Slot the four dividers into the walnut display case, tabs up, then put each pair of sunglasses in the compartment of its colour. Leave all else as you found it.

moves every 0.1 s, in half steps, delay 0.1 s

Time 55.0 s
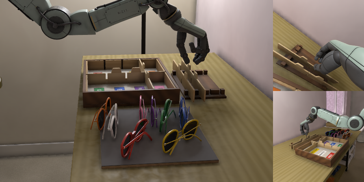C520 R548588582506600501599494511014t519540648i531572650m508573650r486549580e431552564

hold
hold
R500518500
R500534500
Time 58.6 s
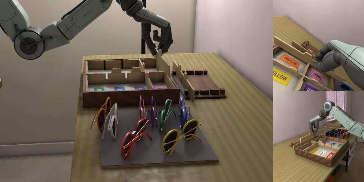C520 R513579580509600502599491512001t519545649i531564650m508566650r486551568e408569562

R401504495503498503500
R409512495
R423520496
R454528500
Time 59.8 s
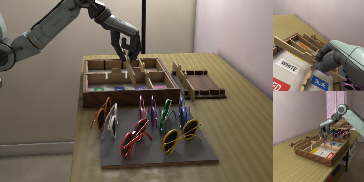C520 R488586579506600505599493512001t519545649i531564650m508566650r486551568e384579560

R498500499503504505500
R498500499501504503500
hold
R500502500
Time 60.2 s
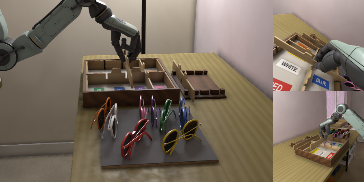C520 R488586579504600506600496508001t519545649i531564650m508566650r486551568e385578560

R500502500499500502500
R500502500
hold
hold
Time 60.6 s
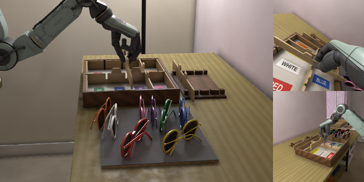C520 R488587579503600506600497508001t519545649i531564650m508566650r486551568e385578560

hold
R500504500
R500508500
R500508500
R500508500
R500506500
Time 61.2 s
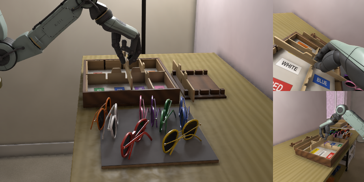C520 R488588579503600506600497508001t519545649i531564650m508566650r486551568e385579560

R500504500
hold
hold
hold
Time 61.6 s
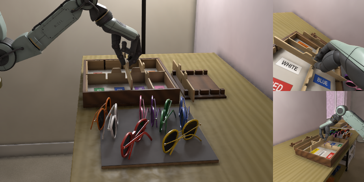C520 R488589579503600506600497508001t519545649i531564650m508566650r486551568e384579560

R500502500497500501500
R502504501497500503500
R502506501495500503500
R499508502496500501500
R499508502497500497500
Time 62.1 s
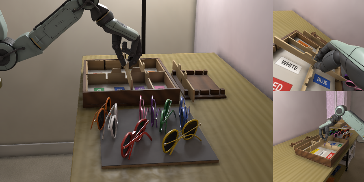C520 R488590579501600503600498508001t519545649i531564650m508566650r486551568e385578560

R497508501
R497508501497500497500
R497508501497500497500
hold
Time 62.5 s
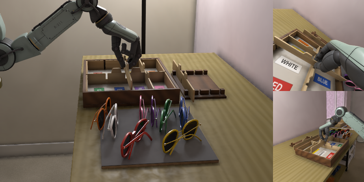C520 R488592579504600501600496508001t519545649i531564650m508566650r486551568e383579561

R500506500
R500506500
hold
R498504499500500500500
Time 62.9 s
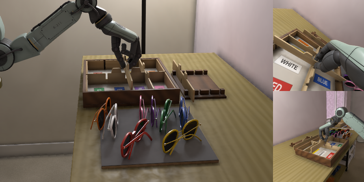C520 R488592579505600500600495508001t519545649i531564650m508566650r486551568e382579561

R498502499
R500500500
hold
R500500500
hold
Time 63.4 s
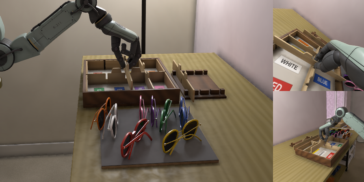C520 R488592579505600500600495508001t519545649i531564650m508566650r486551568e382579560

hold
Rt501505499i499497499m500498499
Rt500501500i500500501m500499500
Rt500499500i500501500m500501500
hold
Rt500499499i500501499m500501499
Rt500499500i500502500m500502500
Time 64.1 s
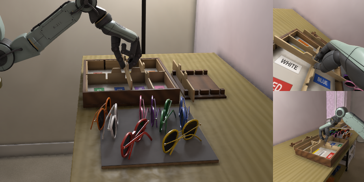C520 R488592579505600500600495508004t519543649i531566650m508567650r486551568e382579560

Rt500495500i500505500m500505500r500500501
Rt501496500i500506500r500498506
Rt501498500r500499506
Rr500499507
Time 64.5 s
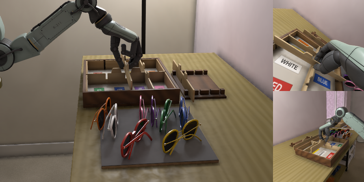C520 R488592579505600500600495508013t519539649i531571650m508572650r486549572e382579560

R500492500r500499506
R500480500
R500466500r500500503
R500452500
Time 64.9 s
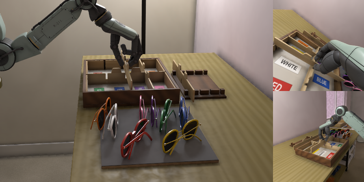C520 R488589579505600500600495508014t519540649i531572650m508572650r486548579e383579561

R500450500
R500460500
R500476500
R500492500
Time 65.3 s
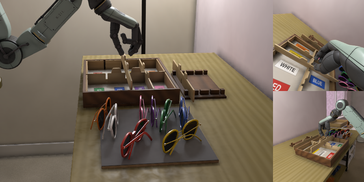C520 R488579579505600500600495508014t519540649i531572650m508572650r486549580e389577562

hold
hold
R499494515t500499500i499502500m500502500
R496490532500498500500
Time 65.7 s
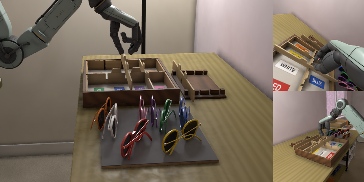C520 R488578580505600500600495508014t519539649i531573650m508573650r486549580e390577562

R492492556501496498500
R488496574t500499500
R487500580501496498500
R488500582
